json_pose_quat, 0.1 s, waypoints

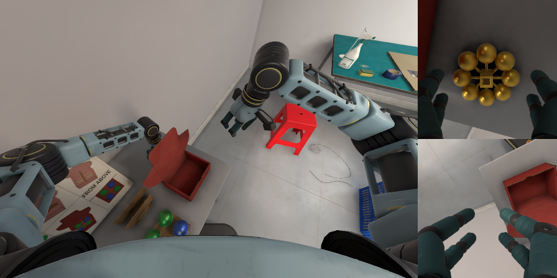R 432 -90 345, 17 12 -98, -60 80 0, 31, tips 19 -23 131, 19 23 131, -19 23 131, -19 -24 131. L 492 246 51, 0 0 -100, 12 99 0, 109, tips 18 63 131, 19 -63 131, -19 -63 131, -19 63 131. Base. Head 0 54. Camera 127 0 700, 58 0 -81, 0 -100 0
{"right": {"position": [0.432, -0.090, 0.345], "rotation": [0.099, -0.316, 0.943, 0.032], "gripper": 0.031, "thumb": [0.019, -0.023, 0.131], "index": [0.019, 0.023, 0.131], "middle": [-0.019, 0.023, 0.131], "ring": [-0.019, -0.024, 0.131]}, "left": {"position": [0.492, 0.246, 0.051], "rotation": [0.001, 0.059, 0.998, 0.001], "gripper": 0.109, "thumb": [0.018, 0.063, 0.131], "index": [0.019, -0.063, 0.131], "middle": [-0.019, -0.063, 0.131], "ring": [-0.019, 0.063, 0.131]}, "base": [0.000, 0.000, 0.000], "head": [-0.001, 0.948]}

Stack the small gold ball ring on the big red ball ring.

{"right": {"position": [0.433, -0.090, 0.345], "index": [0.019, 0.024, 0.131], "middle": [-0.019, 0.022, 0.130], "ring": [-0.019, -0.023, 0.131]}, "left": {"position": [0.492, 0.244, 0.029], "gripper": 0.087, "thumb": [0.018, 0.050, 0.131], "index": [0.019, -0.051, 0.131], "middle": [-0.019, -0.052, 0.131], "ring": [-0.019, 0.051, 0.131]}, "base": [0.000, 0.000, -0.001], "head": [-0.017, 0.947]}
